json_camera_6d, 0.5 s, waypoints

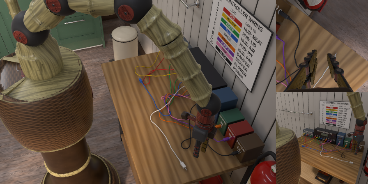R 246 236 1152, 3 70 71, -56 60 -57, 28. Base. Camera 1088, -3 -70 -71
{"arm": {"position": [0.246, 0.236, 1.152], "rotation": [0.825, 0.382, -0.416, -0.564, 0.600, -0.568], "gripper": 0.028}, "base": [0.000, 0.000, 0.000]}

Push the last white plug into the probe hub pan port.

{"arm": {"position": [0.185, 0.264, 1.171], "rotation": [0.481, 0.614, -0.626, -0.877, 0.358, -0.321], "gripper": 0.028}, "base": [0.000, 0.000, 0.000]}
